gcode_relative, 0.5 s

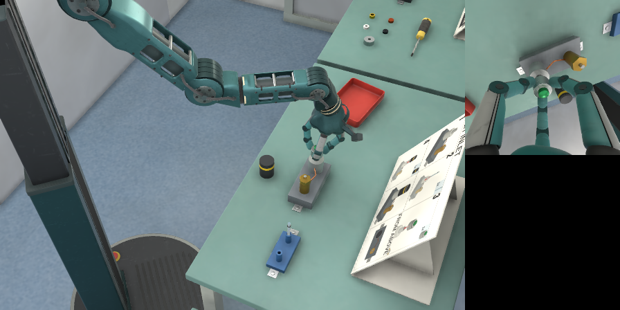R 561 -117 108, -21 1 -98, -98 6 21, 28, tips 0 -23 152, 19 11 152, -19 11 152. Base. Camera 85 -1066 1272, 16 65 -75, 95 -30 -5

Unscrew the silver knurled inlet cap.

G91 G1 X0.5 Y0.6 Z0.2 A0.0 B-0.1 C12.4 S10.2
M100 (thumb) 0.0 15.3 -9.5
M100 (index) -18.8 -11.5 -15.8
M100 (middle) 19.6 -11.4 -16.3
